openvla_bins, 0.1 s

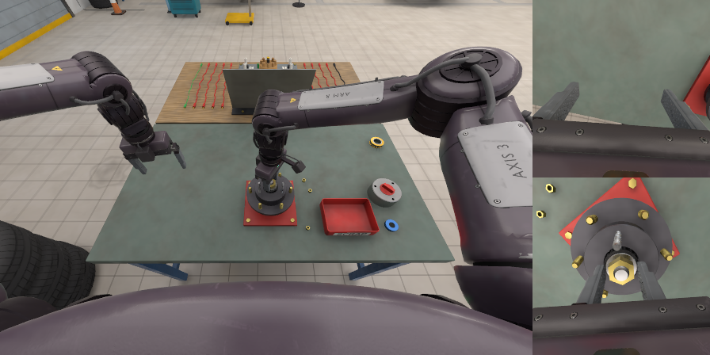R 16 15 640, 1 57 82, -50 71 -49, 42. L -321 -33 593, 0 57 82, 98 -15 10, 110. Base. Head 0 55. Camera 685, 0 -57 -82

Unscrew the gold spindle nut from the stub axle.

128 128 128 128 127 129 5 128 128 128 128 128 128 255 128 128 128 128 128
